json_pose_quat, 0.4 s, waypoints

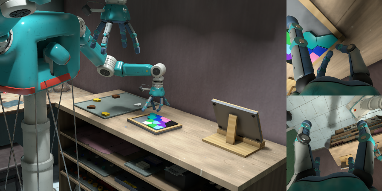R 523 -294 504, 0 0 -100, 0 100 0, 126, tips 0 -73 123, 72 0 123, 0 72 123, -72 0 123. L 399 514 52, 0 0 -100, -87 49 0, 13, tips 0 13 123, 93 0 111, 0 -13 123, -91 0 113. Base. Camera 985 -1274 676, -33 90 -28, 93 36 5
{"right": {"position": [0.523, -0.294, 0.504], "rotation": [0.001, 0.000, -1.000, 0.000], "gripper": 0.126, "thumb": [0.000, -0.073, 0.123], "index": [0.072, 0.000, 0.123], "middle": [0.000, 0.072, 0.123], "ring": [-0.072, 0.000, 0.123]}, "left": {"position": [0.399, 0.514, 0.052], "rotation": [0.001, -0.504, 0.864, -0.002], "gripper": 0.013, "thumb": [0.000, 0.013, 0.123], "index": [0.093, 0.000, 0.111], "middle": [0.000, -0.013, 0.123], "ring": [-0.091, 0.000, 0.113]}, "base": [0.000, 0.000, 0.000]}

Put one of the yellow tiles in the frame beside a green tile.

{"left": {"position": [0.383, 0.506, 0.053], "rotation": [0.000, -0.371, 0.929, -0.002], "gripper": 0.047, "thumb": [0.000, 0.030, 0.123], "index": [0.096, 0.000, 0.109], "middle": [0.000, -0.030, 0.123], "ring": [-0.094, 0.000, 0.111]}}
